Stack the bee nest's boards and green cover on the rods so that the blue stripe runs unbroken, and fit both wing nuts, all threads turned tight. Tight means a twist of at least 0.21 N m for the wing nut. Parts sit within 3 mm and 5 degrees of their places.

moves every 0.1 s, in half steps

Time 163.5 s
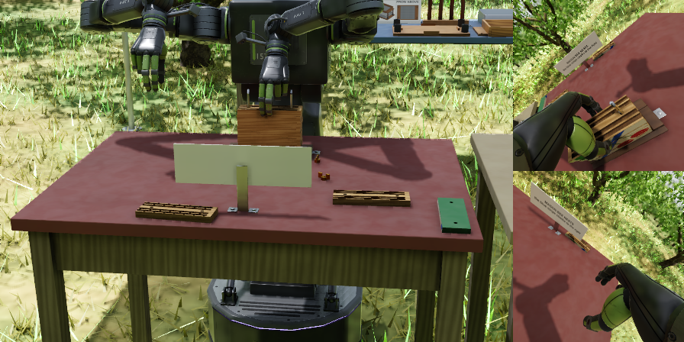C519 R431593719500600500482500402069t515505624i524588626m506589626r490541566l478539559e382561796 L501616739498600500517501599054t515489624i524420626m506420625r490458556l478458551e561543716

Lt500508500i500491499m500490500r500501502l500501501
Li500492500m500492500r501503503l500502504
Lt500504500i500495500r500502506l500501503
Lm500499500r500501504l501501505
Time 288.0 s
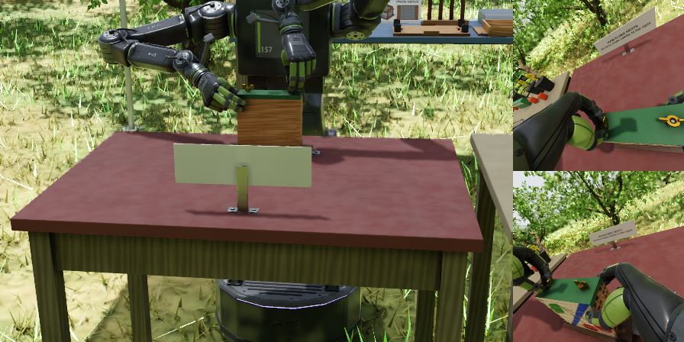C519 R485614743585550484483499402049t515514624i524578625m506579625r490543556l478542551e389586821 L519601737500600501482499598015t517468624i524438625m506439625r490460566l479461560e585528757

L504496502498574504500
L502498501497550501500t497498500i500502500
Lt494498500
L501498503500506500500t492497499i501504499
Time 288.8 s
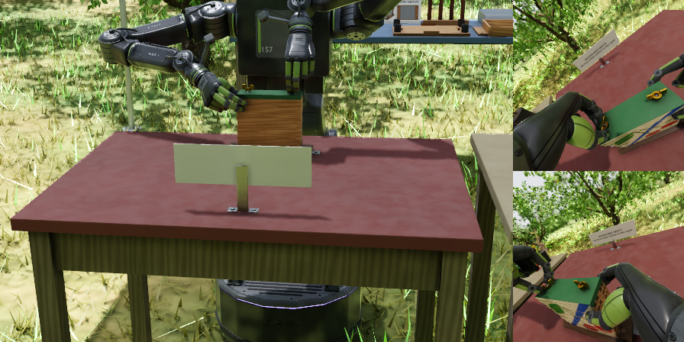C519 R485614743585550484483499402049t515514624i524578625m506579625r490543556l478542551e389586822 L519601737501600500511500599016t518469625i524437626m506439625r490460566l479461560e597532758

L501498503501504503500t490496498
L502498501501510503500t490496498i500506498
L502498501500514500500t491496498i500507498
L504498502500516500500t491495498
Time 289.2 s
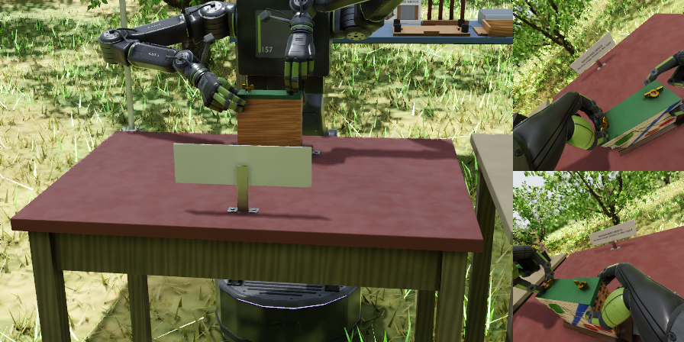C519 R485614743585550484483499402049t515514624i524578625m506579625r490543556l478542551e389586822 L519601737501600500518500598015t516469625i524438626m506439625r490460566l479461560e598533758

L503498504499512502500
L503498504499506502500t491495498i500507498
hold
Lt491495497i499508497
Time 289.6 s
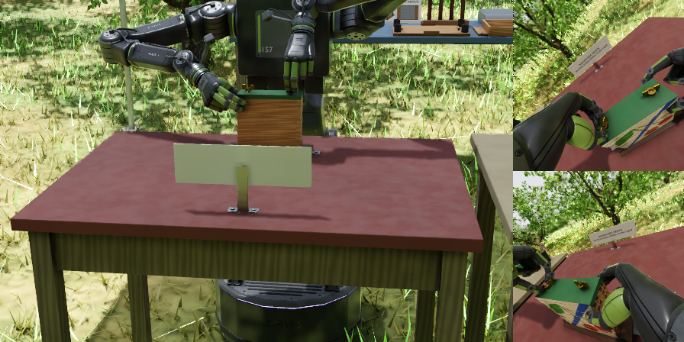C519 R485614743585550484483499402049t515514624i524578625m506579625r490543556l478542551e389586822 L519601737500600500522500598014t515468625i524438626m506439625r490460566l479461560e600534758

Rt505537490i497483497
hold
Lt492495498
L504496502500510500500
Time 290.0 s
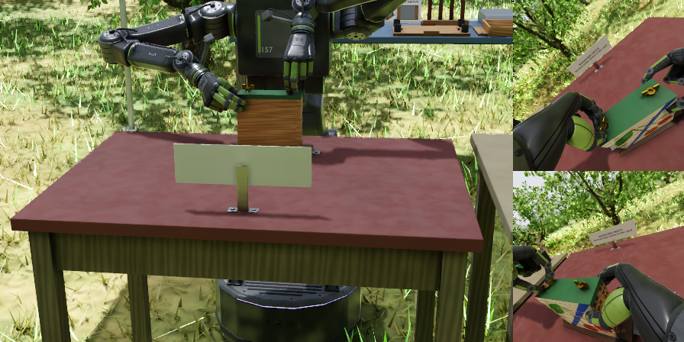C519 R485614743585549484483499401049t515514624i524578625m506579625r490543556l478542551e389586822 L519601737500600500523500597014t514468624i524439625m506439625r490460566l479461560e600534758

L502496501500526500500t493494498e523506507
L502496501499538502500
L504496502499540502500t493494498i499508497
L504496502499532502500
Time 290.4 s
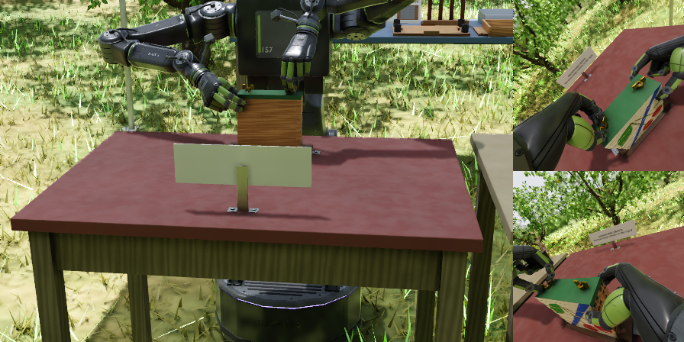C519 R485614743585550484483499402049t515514624i524578625m506579625r490543556l478542551e389586822 L519601737500600500546500589014t514467624i524438625m506439625r490460566l479461560e606537760

hold
Lt494494498
Lt494494499i499509498
Li499510498
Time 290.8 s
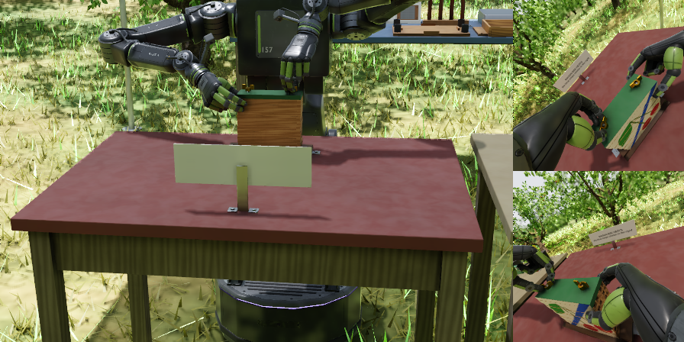C519 R485614743585550484483499401049t515514624i524578625m506579625r490543556l478542551e389586822 L519601737500600500550500587013t514467625i523438626m506439625r490460566l479461560e608538760

hold
Lt495495498
hold
L504496502500506500500t496495498
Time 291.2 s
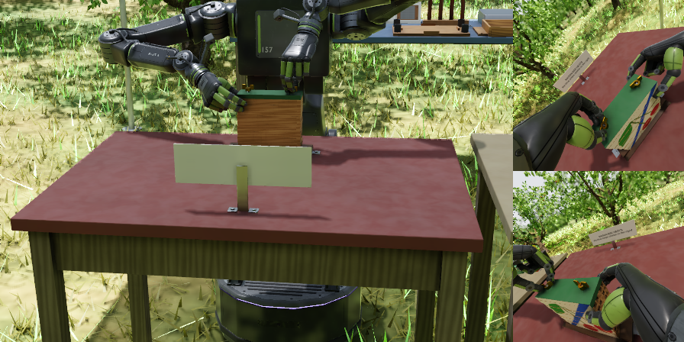C519 R485614743585550484483499401049t515514624i524578625m506579625r490543556l478542551e389586822 L518601737500600500550500587013t514467625i524439626m506439625r490460566l479461560e608538760

L502496501500524500500t496495498i499510496
L501496498499542502500e527516509
L503496499501552503500
L504494502501550503500t495492497
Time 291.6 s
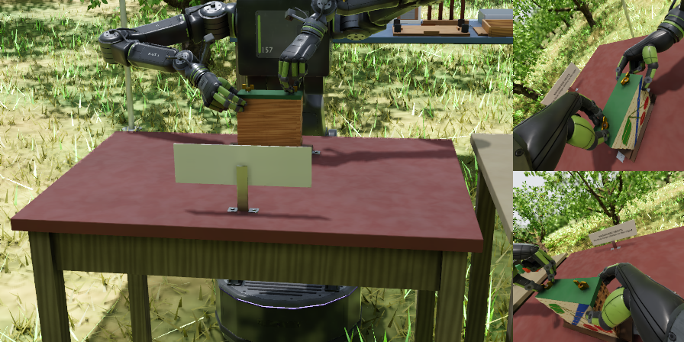C519 R485614743585550484483499401049t515514624i524578625m506579625r490543556l478542551e389586822 L519601736501600500573499568016t519470625i523438626m506439625r490460566l479461560e612541761

L503494504498532504500t492492497i500510496
Lt490491497i500511496
Lt487491496
Lt486490496i500512496
Lt485490496
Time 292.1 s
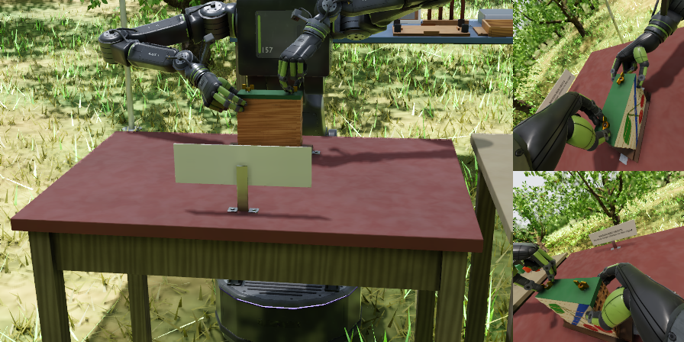C519 R485614743585550485483499401049t515514624i524578625m506579625r490543556l478542551e389586822 L519601736500600499578500562016t521470625i523437626m506439625r490460566l479461560e614543762

Rt503519497i498491499m500490498 L500496504502498501500t484503497i502499497m500487500
Rt500501500i500499500m500499500 L501496507502484501500t482518497i503489498m500480500
Rt500498500i500502500m500502500 L502494505500476500500t480535497i505471500m500468500
Rt500497500i500504500m500504500 L500492504500474500500t491536498i506464501m500473501e485478499
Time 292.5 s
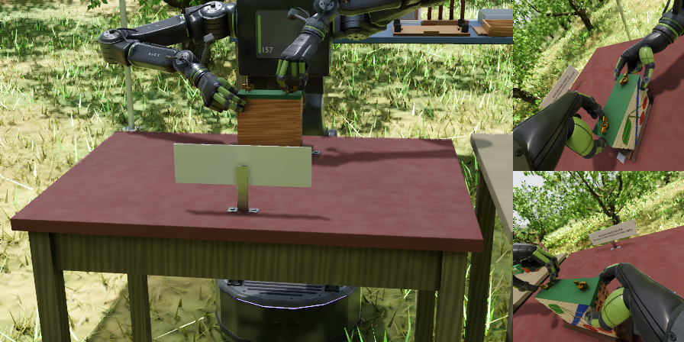C519 R485614743585550485483499402053t515511624i524579625m506580625r490543556l478542551e389586822 L519601736500600500571500570050t504486623i526425625m506418626r490460566l479461560e613542761

Rt500491500i500510500m500510500r500499502l500499501 L501490503501474498500t507522501i499473500m500481500
Rt500487500i499515500m500513500r500500504l501497503 L502482501501476498500t512507501i496489499
Rt500492500i500509500m500508500r500499504l500499504 L503472504500472500500t510499502
Rt500498500i500502500m500502500r500498506l501498504 L503464504500464500500t505498501
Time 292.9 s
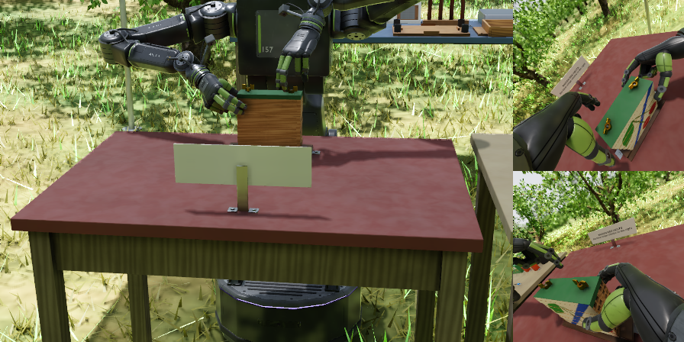C519 R485615743585550485483500402077t515500624i524593625m506592625r490542559l478540553e389586821 L519597736500600500555500584093t513508624i525399625m506400626r490460566l479461560e610537762

R491492505t500502500r500498505l501499506 L505472503503466504500
R475484506r500499504l501499504 L511492501506480514500
R470480507499496502500 L513506500507490521500
R475480506496492503500t500501500r500500502l500500501 L516508499506494521500
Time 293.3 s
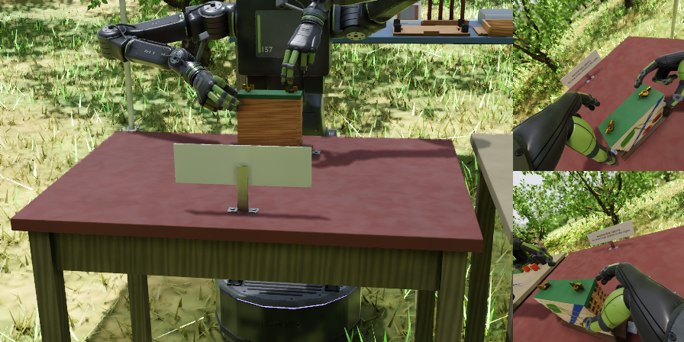C519 R480613744585550486484500401074t515502624i524591626m506591625r490541565l479539559e387582825 L520595737490599503539501592092t515507624i524399625m506400626r490460566l479461560e612537763

R478482505494488504500l500500501 L516506499506496521500
R475484506494488504500 L513506500506496521500e536522518
R475484506494488504500 L511508501506494521500e532524516
R478484505492488503500 L511508501505494518500
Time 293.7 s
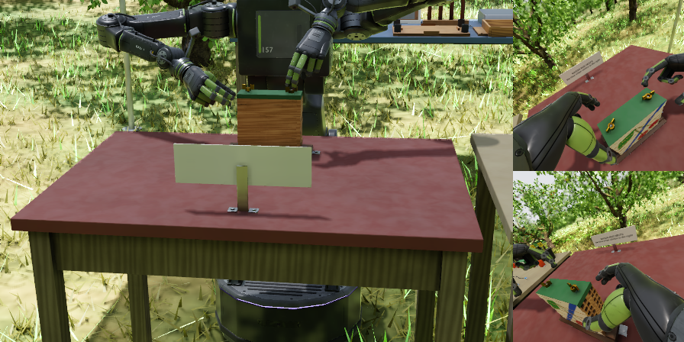C519 R475610745585552491492495400073t515503624i524591626m506591625r490540566l479539559e386574829 L522597736475597507536503593092t515507624i524399625m506400626r490460566l479461560e620543766

R483486503492488503500 L511506501506496516500
R488488501492486503500 L512504499504496515500
R490490502492484503500 L512504499504496515500
R492492503492486503500 L511506501504496515500
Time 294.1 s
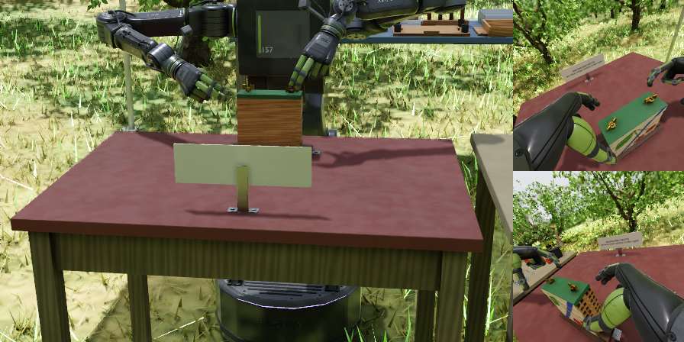C519 R471607745585553496502489401073t515503624i524591626m506591625r490540566l479539559e385574831 L524598736463593509533503595092t515507624i524399625m506400626r490460566l479461560e626549769

R492490503492486503500 L510506503504496515500
R492490503492484503500 L509504500504496515500
R492490503492486503500 L509506500505496513500
R489488504488480505500 L513508500506494521500
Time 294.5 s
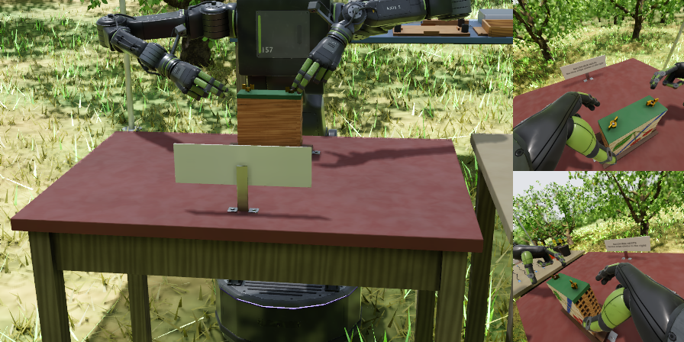C519 R469606746584555502513484402073t515503624i524591626m506591625r490540566l479539559e386576831 L525600736453588511529504595092t515507624i524399625m506400626r490460566l479461560e631554772

R479480503480462508500 L523518498510490538500
R474472503472450511500 L531524495515486552500
R476468504468444511500 L533526496516486554500
R480468504468444511500 L530522499513488546500
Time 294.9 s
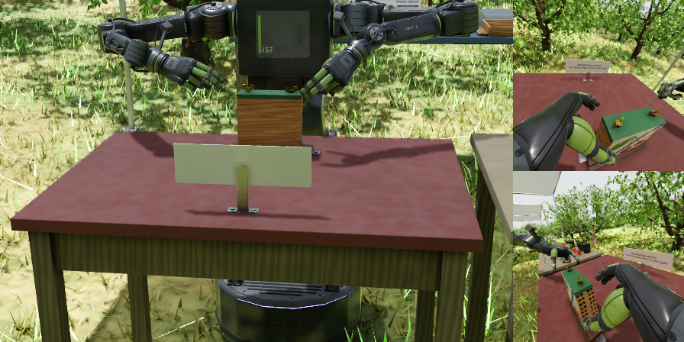C519 R464601747575563519546469417073t515503624i524591626m506591625r490540566l479539559e387580826 L530604735426565514520502598092t515507624i524399625m506400626r490460566l479461560e641566783

R486470502468444511500 L521516499510490534500
R492470503469444514500 L512510499507494521500
R496470503469444514500e526492428 L504504500502498510500
R504470502470446512500e530486430
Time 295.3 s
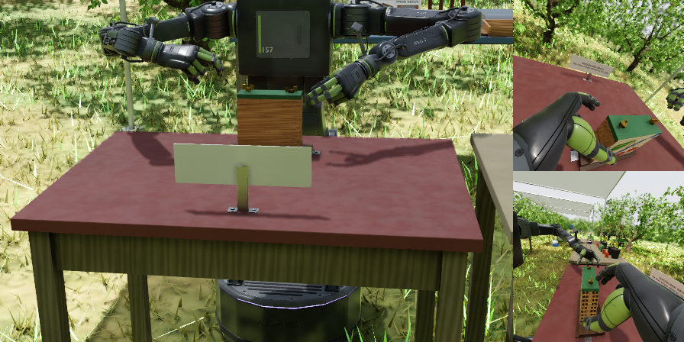C519 R461595747558575531578459453073t515503624i524591626m506591625r490540566l479539559e391580811 L532606735414550514516500599092t515507624i524399625m506400626r490460566l479461560e644571789

R513470502471444513500e536482426 L501498503
R519470503471444515500e540478426
R524472501469444514500e546478429
R531470500470446512500e549472431
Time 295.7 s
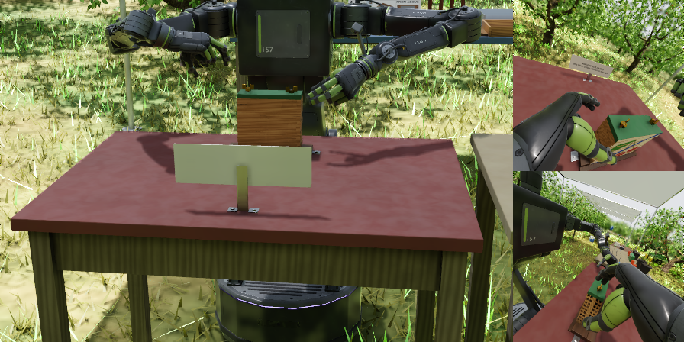C519 R464589747536588532593462499073t515503624i524591626m506591625r490540566l479539559e400576795 L532606735415550513516500599092t515507624i524399625m506400626r490460566l479461560e644571789

R540470500470446512500
R547472500469446514500e560462436
R554472499470446512500e566454439
R559478498471446513500e573458442
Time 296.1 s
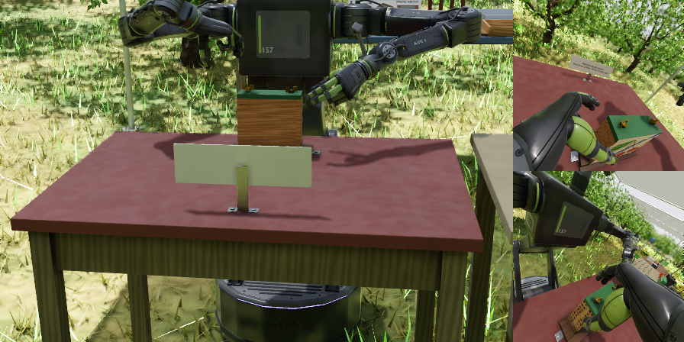C519 R473584746516596522586476545073t515503624i524591626m506591625r490540566l479539559e413568781 L532606735415550514516500599092t515507624i524399625m506400626r490460566l479461560e644571789

R562488497470446512500e575464447
R559508498470448512500
R549538500475456510500
R535558501483468507500e527502486
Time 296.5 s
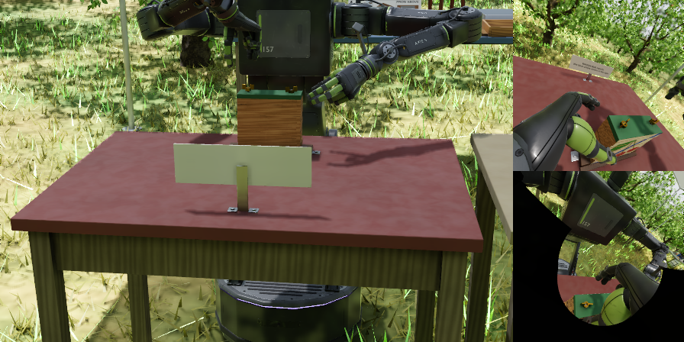C519 R485586744501600504564496577073t515503624i524591626m506591625r490540566l479539559e427563772 L533606735414550513516500599092t515507624i524399625m506400626r490460566l479461560e644571789

R515552501492484503500e509500495
R502534501496496500500e497504501
R498516504498500499500
R498502504
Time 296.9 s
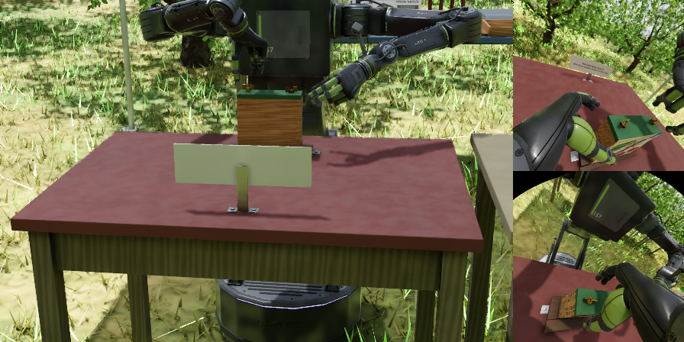C519 R487595743500600500558500582073t515503624i524591626m506591625r490540566l479539559e427564772 L532606735415550514516500599092t515507624i524399625m506400626r490460566l479461560e644571789

hold
hold
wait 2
R496498503 L495496502
hold
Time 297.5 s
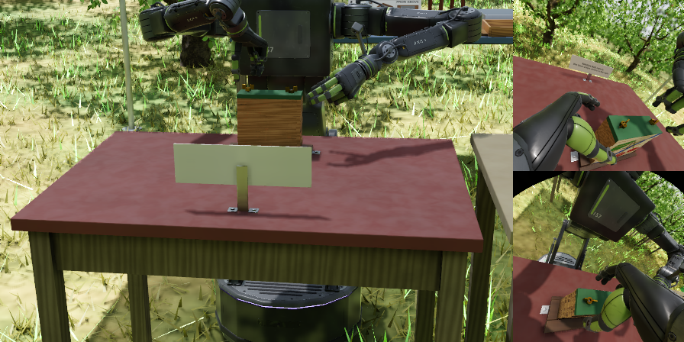C519 R487595743500600500558500582073t515503624i524591626m506591625r490540566l479539559e427564772 L532606735414550513516500599092t515507624i524399625m506400626r490460566l479461560e644571789

R496498503
L496498503
R498498504
Rt500503500i500497500m500496500 Lt500497500i500506501m500503500
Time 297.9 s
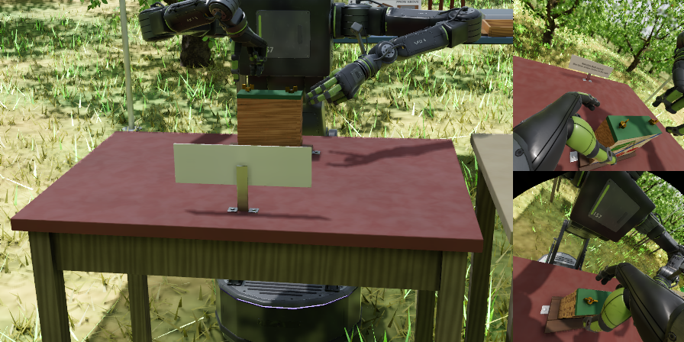C519 R487595743500600500558500582073t515503624i524591626m506591625r490540566l479539559e427564772 L532606735414550513516500599092t515507624i524400625m506400626r490460566l479461560e644571788

Rt500512500i500489500m500488500 L488506505t500488500i500514501m500511500
Ri500489500m500488500 L473516509500502500500m500511500
Rt500511500i500489500m500488500 L463524511500504500500t500490500i500511500m500511500
Rt500510500i500488500m500488500 L461526512500504500500t500489500i500510500m500512500
